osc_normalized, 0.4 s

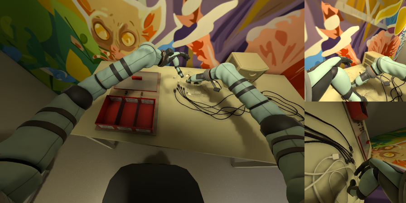R 660 -240 36, 42 -7 -91, 17 99 0, 6, tips 14 26 90, 15 53 92, 5 37 62. L 587 -143 217, -26 -78 -57, -94 35 -5, 81, tips 13 24 95, 18 -102 96, 4 -103 97. Base. Head 2 44. Camera 188 1 533, 55 2 -84, 3 -100 -1

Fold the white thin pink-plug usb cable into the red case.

[0.000, 0.001, -0.033, 0.000, 0.000, 0.000, 0.84, 0.000, 0.000, 0.000, 0.000, 0.000, 0.000, 0.000, 0.000, 0.000, 0.000, 0.000, 0.000, 0.000, 0.000, 0.000, -1.00, 0.000, 0.000, 0.000, 0.000, 0.000, 0.000, 0.000, 0.000, 0.000, 0.000, 0.000, 0.000, 0.000, 0.000]
